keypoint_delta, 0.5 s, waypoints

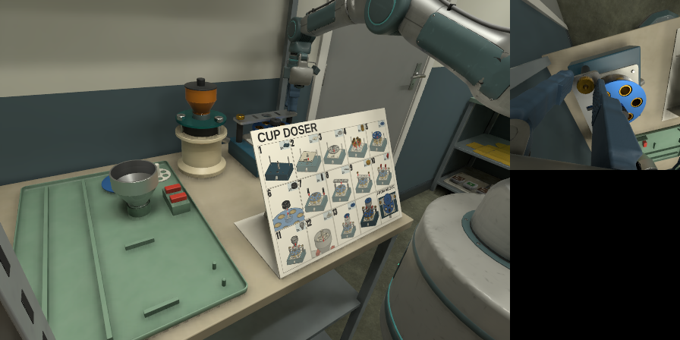R 157 319 1001, 0 99 -11, 3 -11 -99, 36. Base. Camera 483, 4 50 86, 100 -8 0

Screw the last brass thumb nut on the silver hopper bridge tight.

R501500502476501482572500543 B500500500
